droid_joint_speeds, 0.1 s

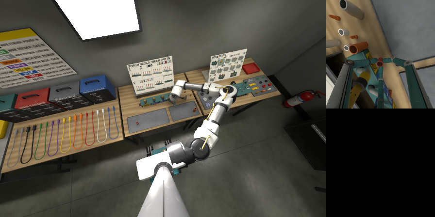R joints 100 57 -121 103 -101 58 105, 526 -269 48, 21 -1 -98, -56 82 -13, 16, tips 0 -16 199, 12 6 199, -11 7 199. Torso joints 400. Base. Camera 47 -27 1081, 38 -12 -92, -30 -95 0

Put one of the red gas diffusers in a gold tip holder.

[0.30, 0.05, 0.13, 0.22, 0.27, 0.42, 0.02, 1.00, 0.000, 0.000, 0.000, 0.000, 0.000, 0.000, 0.000, 0.000, 0.000, 0.015, 0.000, 0.000, 0.00]
